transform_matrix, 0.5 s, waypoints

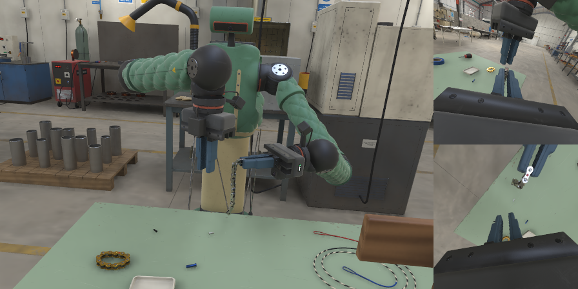R 1025 -2 158, 0 0 -100, 54 84 0, 14. L 986 87 157, 42 -91 0, -91 -42 0, 8. Camera 1645 60 409, -95 -6 -31, -8 100 5
right matrix: -0.841 0.540 -0.001 1.025 0.540 0.841 0.002 -0.002 0.002 0.001 -1.000 0.158; gripper: 0.014
left matrix: 0.000 -0.907 0.421 0.986 0.004 -0.421 -0.907 0.087 1.000 0.002 0.003 0.157; gripper: 0.008

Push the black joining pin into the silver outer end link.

right matrix: -0.987 -0.159 -0.002 1.045 -0.159 0.987 0.002 -0.053 0.002 0.003 -1.000 0.114
left matrix: -0.001 -0.907 0.421 0.987 0.003 -0.421 -0.907 0.087 1.000 0.000 0.004 0.156; gripper: 0.000
